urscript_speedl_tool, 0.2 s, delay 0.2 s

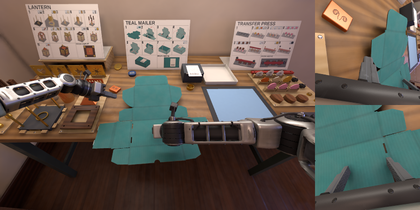R 37 488 297, -3 83 56, 100 0 6, 88. L -221 455 470, 65 67 35, 76 -58 -30, 0. Base. Head 3 48. Camera 1336, 0 74 67, 100 0 0

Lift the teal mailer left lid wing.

speedl(in_tool([-0.019, -0.002, 0.018, 0.02, 0.18, -0.02]), a=5) # right
rq_move(52) # right
speedl(in_tool([0.000, 0.000, 0.000, 0.00, 0.00, 0.00]), a=5) # left
rq_move(255) # left
set_base([0.000, 0.000, 0.00])
set_head([0.00, 0.00])
